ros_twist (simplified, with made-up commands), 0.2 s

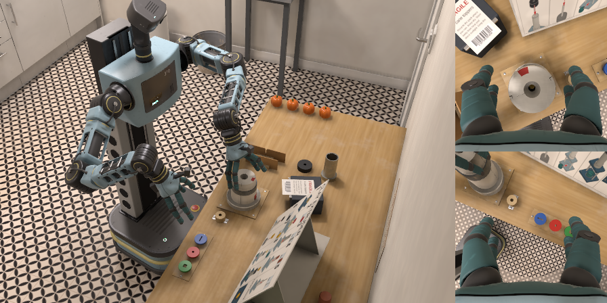R 512 -358 166, 41 28 -87, 57 -82 0, 112, tips 19 -66 131, 19 66 131, -19 66 131, -19 -66 131. L 591 -119 125, 48 -13 -87, -25 -97 0, 112, tips 19 66 131, 19 -66 131, -19 -66 131, -19 66 131. Base. Camera 1197 -1119 1291, -42 61 -67, 83 56 -1

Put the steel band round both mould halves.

right_twist: {linear: {x: 0.000, y: 0.000, z: 0.000}, angular: {x: 0.00, y: 0.00, z: 0.00}}
right_gripper: {position: 0.112}
right_thumb: {thumb_x: 0.000, thumb_y: 0.000, thumb_z: 0.000}
right_index: {index_x: 0.000, index_y: 0.000, index_z: 0.000}
right_middle: {middle_x: 0.000, middle_y: 0.000, middle_z: 0.000}
right_ring: {ring_x: 0.000, ring_y: 0.000, ring_z: 0.000}
left_twist: {linear: {x: -0.077, y: 0.019, z: 0.204}, angular: {x: 0.00, y: 0.00, z: 0.00}}
left_gripper: {position: 0.112}
left_thumb: {thumb_x: 0.000, thumb_y: 0.000, thumb_z: 0.000}
left_index: {index_x: 0.000, index_y: 0.000, index_z: 0.000}
left_middle: {middle_x: 0.000, middle_y: 0.000, middle_z: 0.000}
left_ring: {ring_x: 0.000, ring_y: 0.000, ring_z: 0.000}
cmd_vel: {linear: {x: 0.000, y: 0.000}, angular: {z: 0.00}}
